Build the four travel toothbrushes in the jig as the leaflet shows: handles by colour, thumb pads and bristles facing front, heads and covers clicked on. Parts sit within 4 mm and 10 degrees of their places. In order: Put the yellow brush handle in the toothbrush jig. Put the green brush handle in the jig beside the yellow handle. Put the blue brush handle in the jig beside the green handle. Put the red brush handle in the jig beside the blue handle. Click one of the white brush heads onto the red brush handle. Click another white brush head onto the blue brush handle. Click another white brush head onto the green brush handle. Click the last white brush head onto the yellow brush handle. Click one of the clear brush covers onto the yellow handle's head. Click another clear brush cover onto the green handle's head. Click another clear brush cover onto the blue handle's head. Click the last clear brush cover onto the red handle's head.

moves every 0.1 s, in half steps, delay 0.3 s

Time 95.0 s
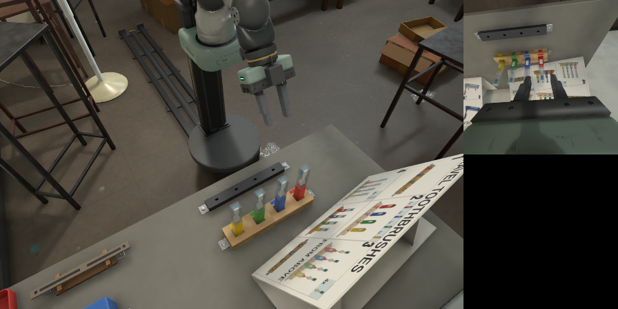C552 R522618367525586456587500549040e468529466

hold
hold
hold
hold
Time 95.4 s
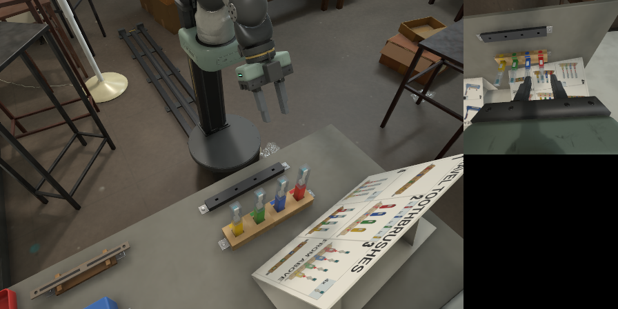C552 R521618367525586456587500549040e468529466

hold
hold
hold
hold
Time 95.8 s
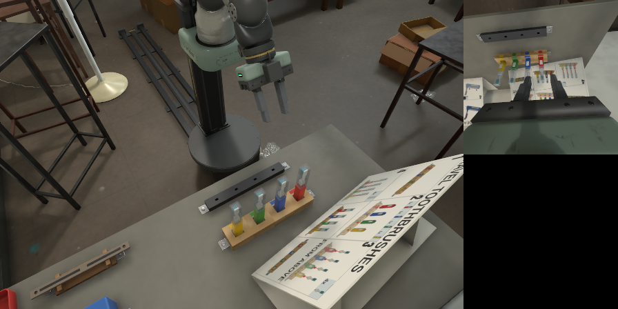C552 R521618367525586456587500549040e468529466

hold
hold
hold
hold
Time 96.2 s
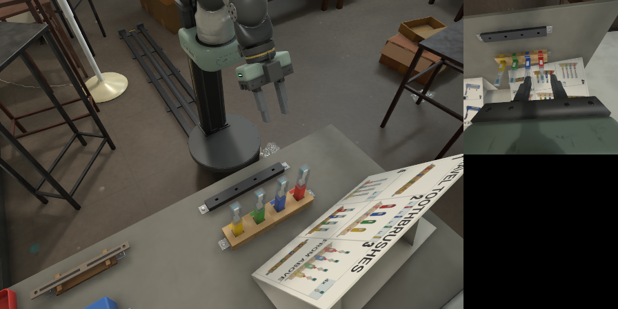C552 R521618367525586456587500549040e468529466

done
